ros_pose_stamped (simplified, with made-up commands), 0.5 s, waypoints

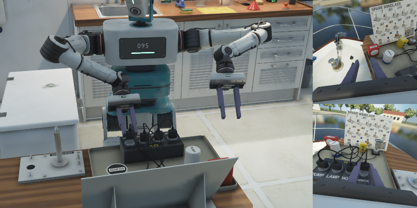R 488 -88 108, 88 9 -46, 10 -99 0, 33. L 548 281 189, 76 -6 -64, -8 -100 0, 46. Base. Camera 1799 -179 860, -89 13 -43, 14 99 1
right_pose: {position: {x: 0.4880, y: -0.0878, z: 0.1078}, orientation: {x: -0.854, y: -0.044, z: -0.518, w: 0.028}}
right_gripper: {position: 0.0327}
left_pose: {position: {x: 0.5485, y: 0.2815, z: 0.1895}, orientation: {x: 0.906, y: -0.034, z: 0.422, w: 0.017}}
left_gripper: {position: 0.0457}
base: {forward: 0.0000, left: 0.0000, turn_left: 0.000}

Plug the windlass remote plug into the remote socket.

right_pose: {position: {x: 0.4884, y: -0.0879, z: 0.0973}, orientation: {x: -0.857, y: -0.046, z: -0.513, w: 0.029}}
right_gripper: {position: 0.0002}
left_pose: {position: {x: 0.5484, y: 0.2815, z: 0.1896}, orientation: {x: 0.906, y: -0.034, z: 0.422, w: 0.017}}
base: {forward: -0.0001, left: 0.0000, turn_left: 0.000}
